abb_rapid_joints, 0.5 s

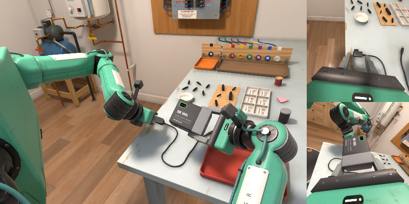R joints 36 31 -22 100 -69 84 -94, 552 -111 140, -18 94 -28, 75 32 58, 75. L joints 74 27 -95 128 -150 112 114, 512 104 40, 67 26 -69, 36 -93 0, 46. Torso joints 521. Camera 245 -489 527, 35 77 -54, 88 -47 -10
T_ROB_R: MoveAbsJ [35.8,30.6,-22.0,99.5,-68.6,84.1,-94.0], vmax, fine, tool0;
T_ROB_R: g_MoveTo 74.9;
T_ROB_L: MoveAbsJ [74.1,27.4,-95.0,127.6,-150.0,112.0,114.4], vmax, fine, tool0;
T_ROB_L: g_MoveTo 46.4;
Set_torso [520.7];

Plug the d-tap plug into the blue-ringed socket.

T_ROB_R: MoveAbsJ [35.8,30.5,-21.9,99.6,-68.3,84.1,-93.7], vmax, fine, tool0;
T_ROB_R: g_MoveTo 64.9;
T_ROB_L: MoveAbsJ [76.8,27.0,-100.2,126.1,-149.0,108.7,118.2], vmax, fine, tool0;
Set_torso [519.2];
